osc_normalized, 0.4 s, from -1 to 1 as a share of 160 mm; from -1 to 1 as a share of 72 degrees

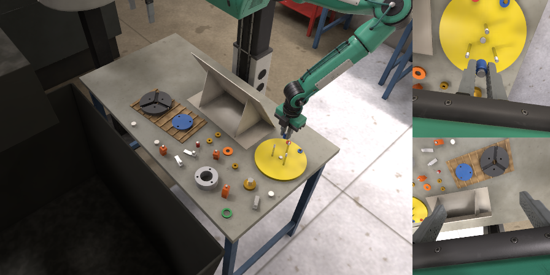R 501 5 1400, 0 0 -100, 0 -100 0, 110. L 252 542 1025, 0 1 -100, 0 100 1, 16. Base. Camera 1043 1001 2023, -42 -50 -76, -76 65 -1

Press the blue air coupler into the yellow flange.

[0.000, 0.000, 0.000, 0.000, 0.000, 0.000, -1.00, -0.443, 0.178, -0.315, 0.000, 0.000, 0.000, 1.00, 0.000, 0.000, 0.000]
